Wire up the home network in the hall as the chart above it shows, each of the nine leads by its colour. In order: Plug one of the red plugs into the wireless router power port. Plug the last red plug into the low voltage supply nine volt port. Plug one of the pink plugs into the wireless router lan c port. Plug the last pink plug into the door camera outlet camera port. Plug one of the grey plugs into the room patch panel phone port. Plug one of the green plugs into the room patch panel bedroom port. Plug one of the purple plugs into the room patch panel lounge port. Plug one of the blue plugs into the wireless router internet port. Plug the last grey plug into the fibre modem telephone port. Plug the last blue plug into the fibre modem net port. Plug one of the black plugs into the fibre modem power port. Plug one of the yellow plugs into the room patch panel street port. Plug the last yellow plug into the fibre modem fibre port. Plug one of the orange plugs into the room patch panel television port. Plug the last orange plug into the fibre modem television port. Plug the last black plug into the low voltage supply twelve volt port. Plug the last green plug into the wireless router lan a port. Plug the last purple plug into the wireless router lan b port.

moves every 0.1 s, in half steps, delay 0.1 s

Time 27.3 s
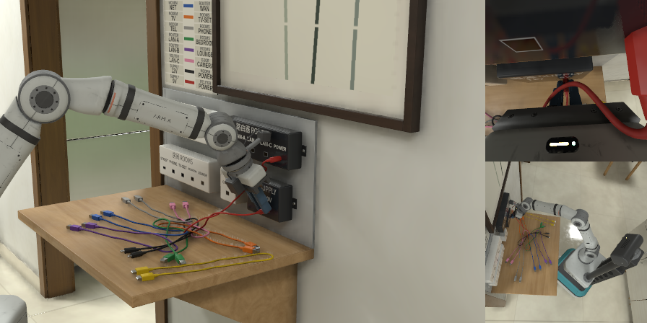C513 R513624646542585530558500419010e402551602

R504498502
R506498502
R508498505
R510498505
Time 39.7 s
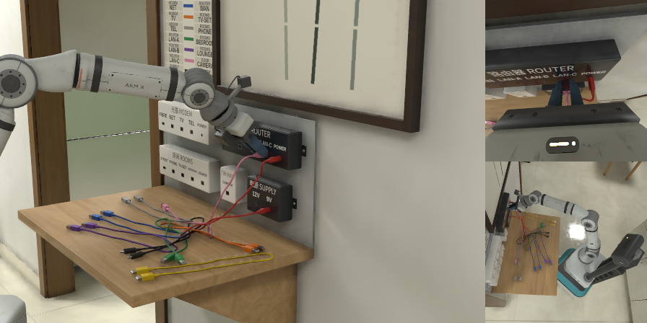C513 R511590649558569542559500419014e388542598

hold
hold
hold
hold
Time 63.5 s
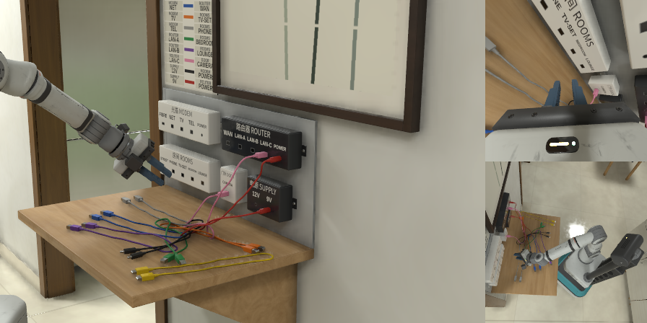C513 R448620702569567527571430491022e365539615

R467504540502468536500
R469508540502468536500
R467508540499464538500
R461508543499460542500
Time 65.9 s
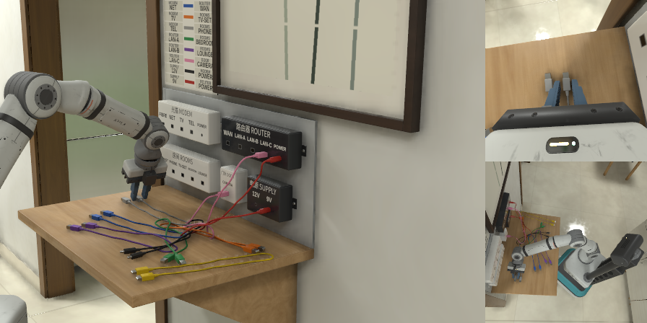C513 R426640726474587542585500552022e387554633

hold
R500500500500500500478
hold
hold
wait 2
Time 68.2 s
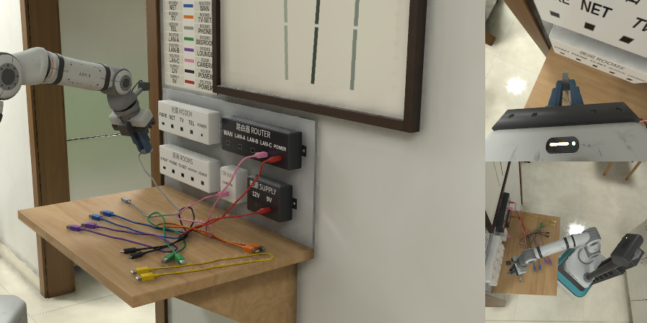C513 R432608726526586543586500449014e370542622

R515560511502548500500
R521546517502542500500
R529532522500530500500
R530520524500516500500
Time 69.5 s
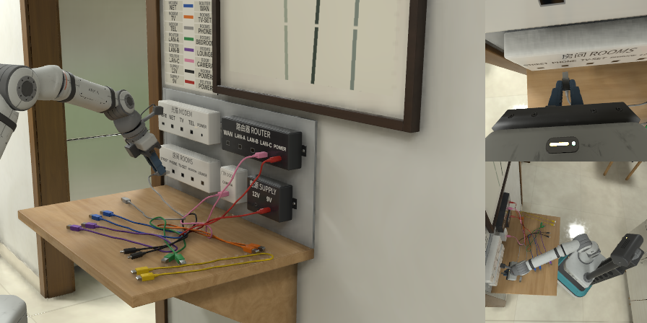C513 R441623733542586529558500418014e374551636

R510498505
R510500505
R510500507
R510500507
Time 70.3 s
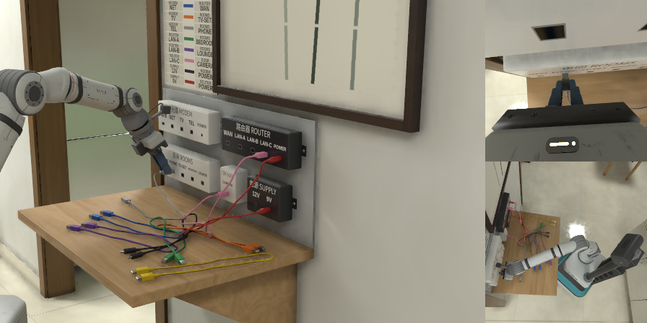C513 R445623735540587528558500418014e377554639

R513500509
R513500509
R517500511
R519500513
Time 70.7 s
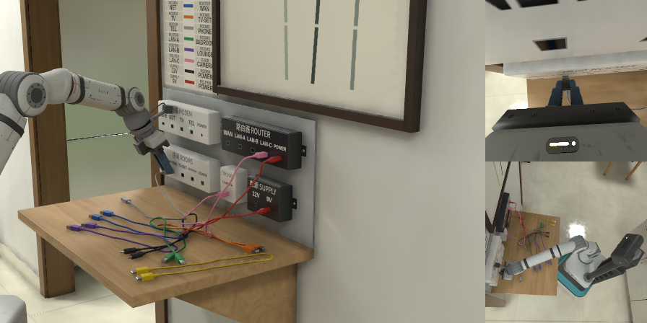C513 R446623736539588527558500418014e378555640

R521500515
R519500513
R523500516
R504502502502500498500
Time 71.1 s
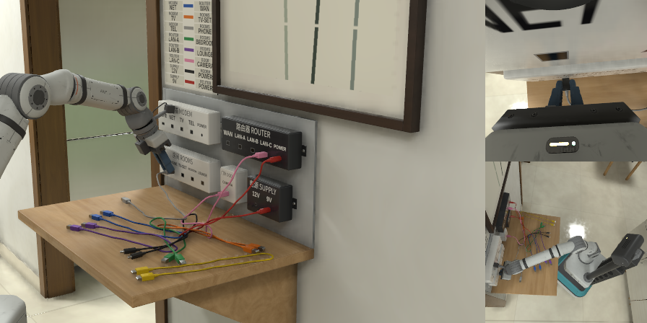C513 R447623736538588527558500418014e379556641

hold
hold
hold
hold
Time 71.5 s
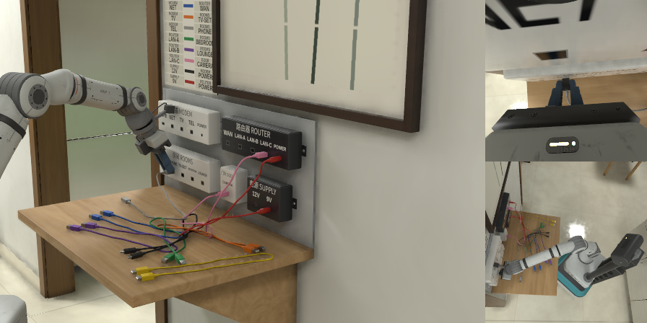C513 R447623736539588527558500418014e379555641

hold
R502498500502500496500
R498498500
R498498498
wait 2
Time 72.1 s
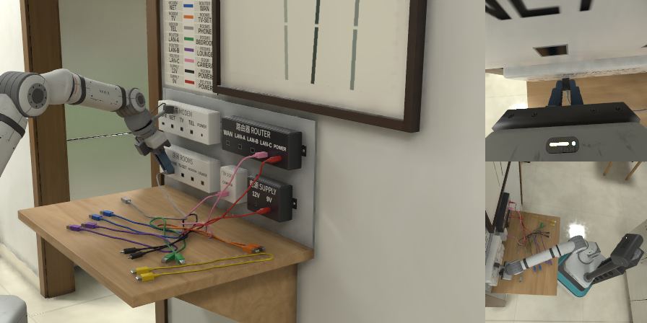C513 R447623736540587528558500418014e378555640

R498498498500500500510
R498498498500500500509
hold
hold
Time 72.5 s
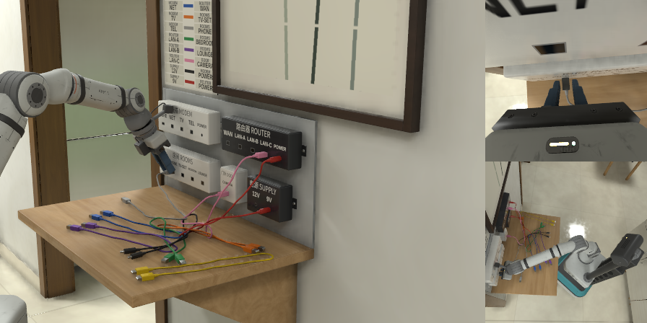C513 R447623736540587528558500418024e378555640

hold
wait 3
R487486491
R473470480
R460456465500508500500
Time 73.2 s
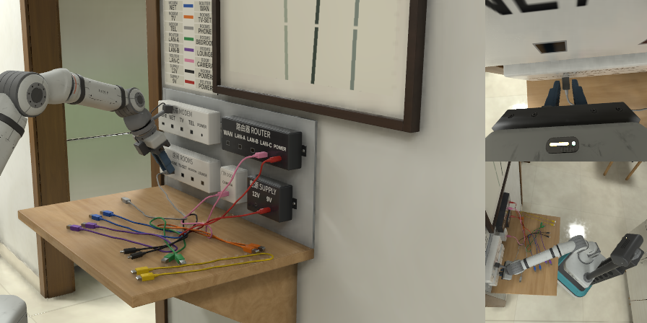C513 R446623736540587528558500418023e378554639

R459458451500516502500
R477472426500528502500
R499486402498540504500
R518500389498546504500
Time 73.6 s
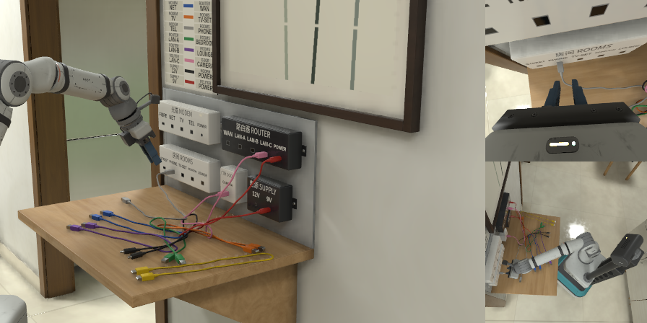C513 R439614725542587524549501413023e371546630

R526506386498548504500
R530508384498548504500
R530508386500548504500
R528508386500548504500
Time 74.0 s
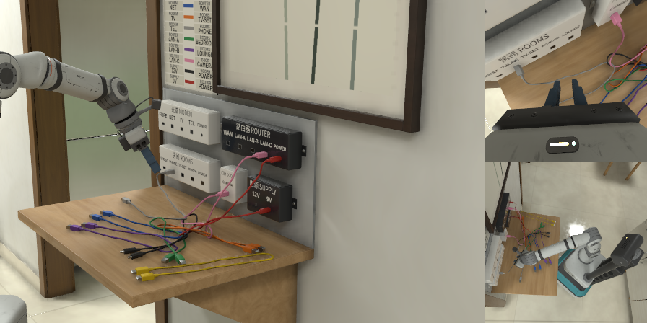C513 R443615702546589508517500401023e369541620

R528508386500548504500
R528510386498546504500
R528508386500546504500
R526508388500548502500
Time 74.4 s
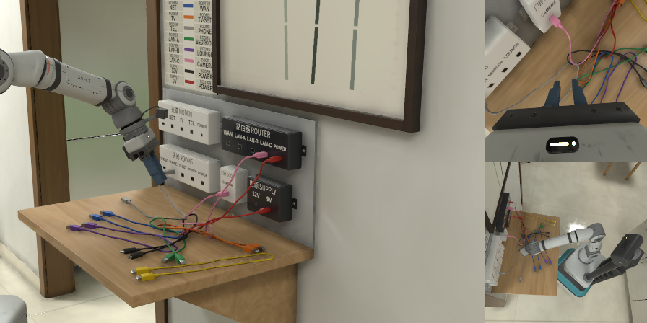C513 R449617678543590493483501401023e368539612

R526508388500548502500
R526508388500548504500
R526506388502548504500
R524508387502548502500
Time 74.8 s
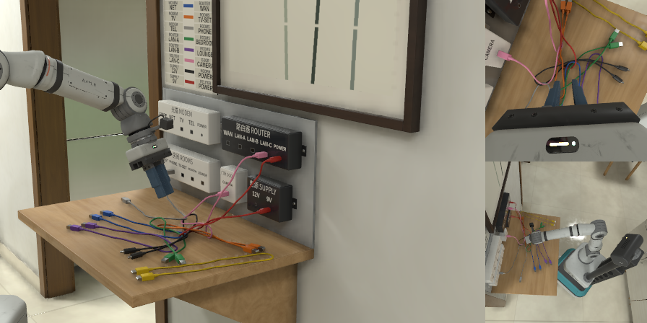C513 R455619655537591480451500413023e369537606

R524508389502546502500
R524510391500546502500
R523512393500546502500
R523516405502540502500
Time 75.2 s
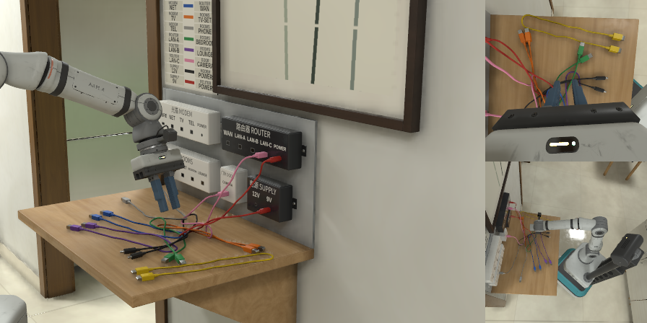C513 R460620632526592470425500434023e371537601

R519520421502534502500
R514526447500524500500
R510530467500514500500
R505520484500506500500
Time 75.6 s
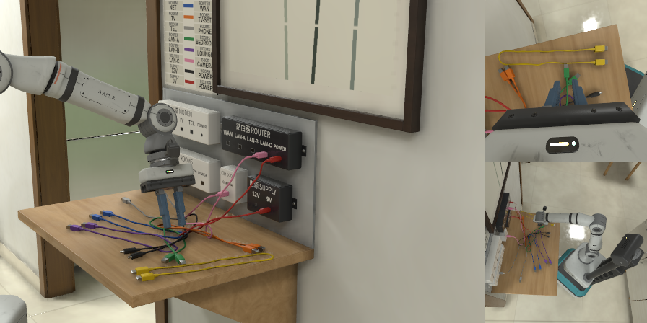C513 R464625615517593466411500455023e375537598

hold
hold
hold
R506512504500500500519
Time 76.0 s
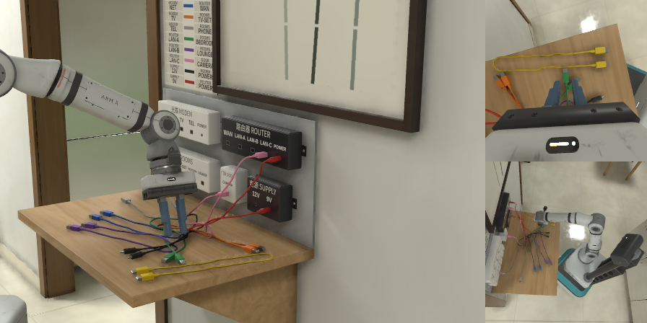C513 R464627613516593466410500457023e376538598

R513526509498500500500
R516538507
R510538503498498498500
R504532498500498498500
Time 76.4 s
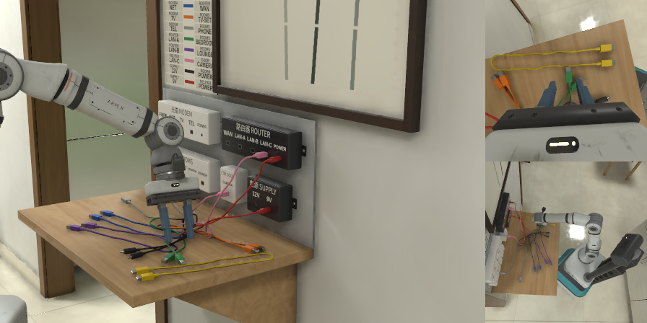C513 R467632614516592465409499458042e380539600

R502522498
R502510498
R500504500
hold
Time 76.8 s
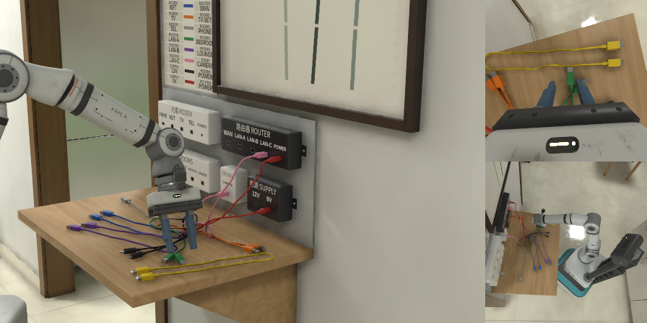C513 R467637614517592465410500457042e382540601

R500500500
hold
R500502500
R500506500500502502500
R500508500
R500508500
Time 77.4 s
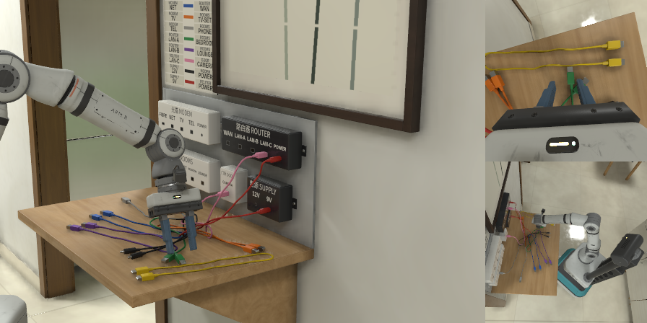C513 R467638614517592465410500457042e382540601

R500500500
hold
hold
hold
hold
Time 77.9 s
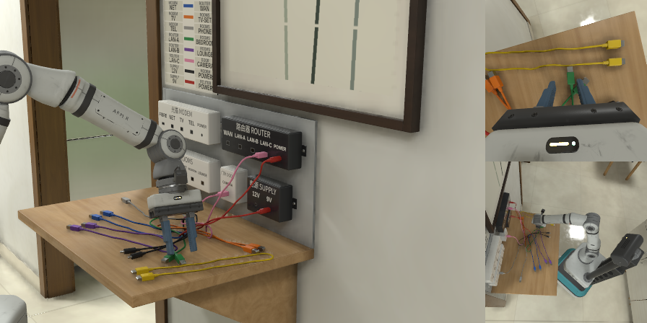C513 R467638614516592465409499458042e383541601

hold
R498500498
R496502498
R490502495
R486504493
R484502493
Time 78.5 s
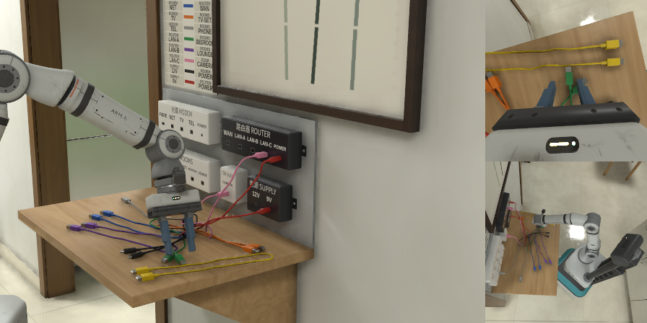C513 R466638614516592465409500457041e382540601

R488502493
R494494496
R498486498
R504480502
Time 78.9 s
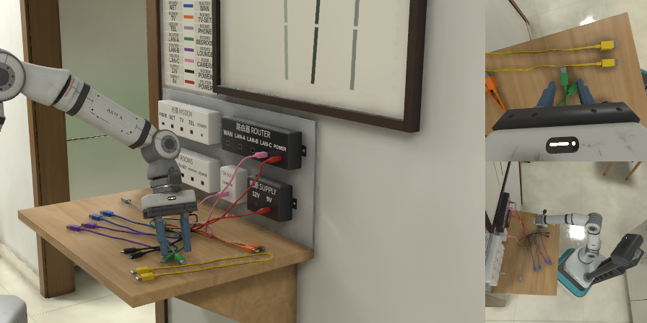C513 R464637612516592465409499458042e380539600

R508482505
R508488505
hold
hold
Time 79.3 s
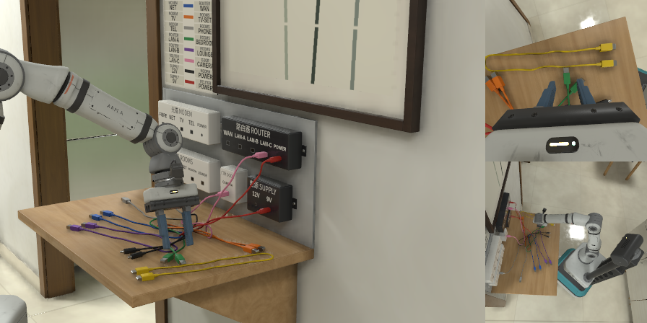C513 R465634613516592465409499458042e380539600

hold
R489496487
R478496476500500498500
R474500468
R482508469
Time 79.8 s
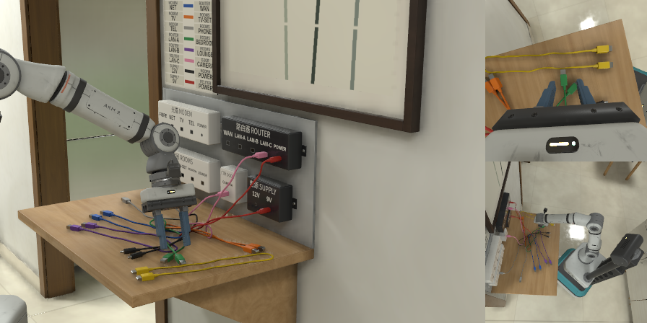C513 R463634611516592465409500457042e377538598

R492514475
R499514486
R500510494
hold
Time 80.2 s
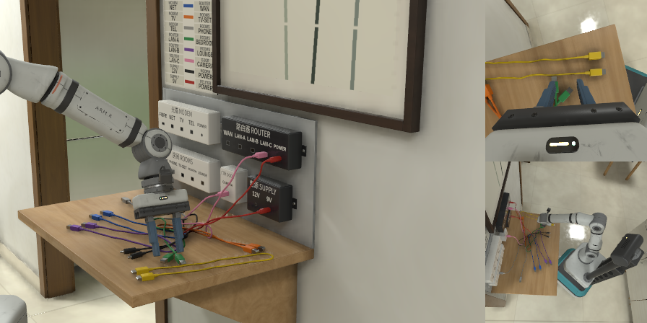C513 R461636606517592465409500457042e375537596

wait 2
R500500500
R500502500
R502506500
R502508500
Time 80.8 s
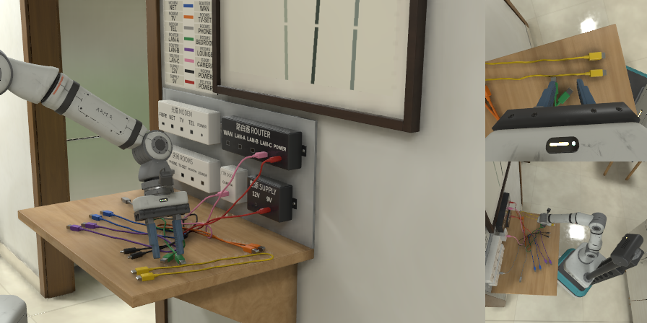C513 R461637606517592465409500458042e376537596

R500508500
R498508500
R500508498
R500498500
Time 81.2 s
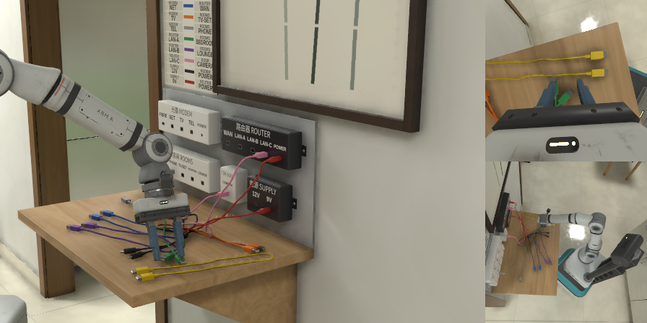C513 R461638606517592465410501457042e376538597

hold
hold
hold
hold
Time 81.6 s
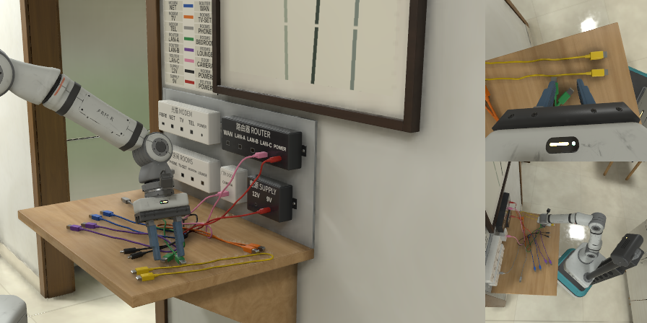C513 R461638606517592465409500457042e376538597

hold
R500502500
R504504500
R508504503
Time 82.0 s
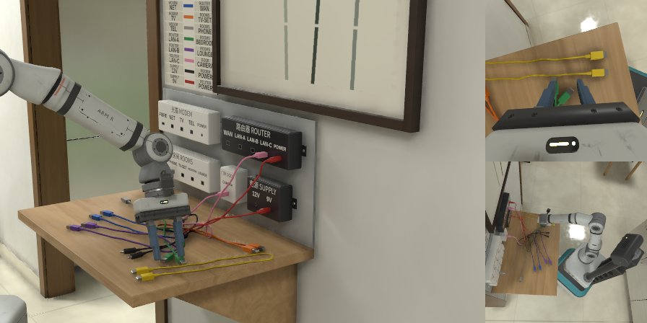C513 R461638606517592465409500457042e376538597

R512502505
R514502505
R512500505
R506494502
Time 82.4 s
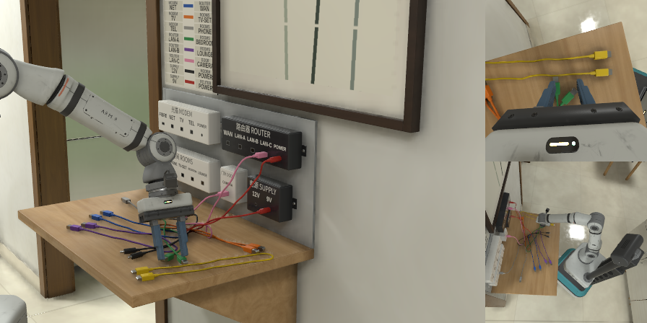C513 R463638607517592465409500458042e378538597

R500486500
R496480498
R492480495
hold
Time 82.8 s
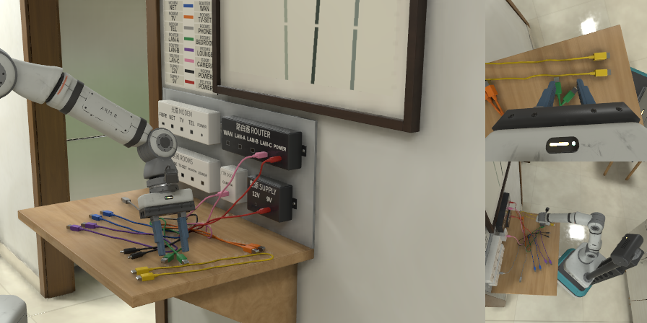C513 R464635607517592465409500457042e377538597

hold
hold
R509500513498496498481
R518500525496492498500
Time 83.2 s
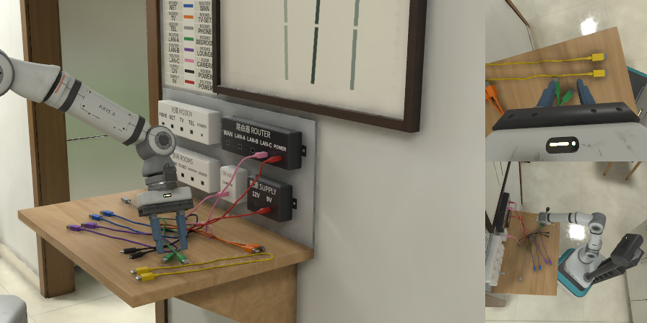C513 R463635606517592465410500457042e376538597

R522512528496490500500
R521522519498492500500
R513526509
R506522502
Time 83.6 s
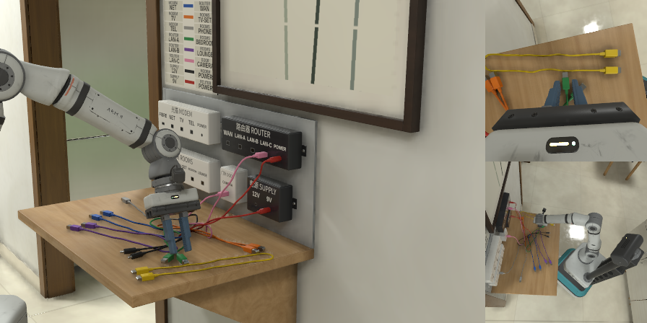C513 R467637611520591464412500452023e380539600

R500512498
hold
hold
hold
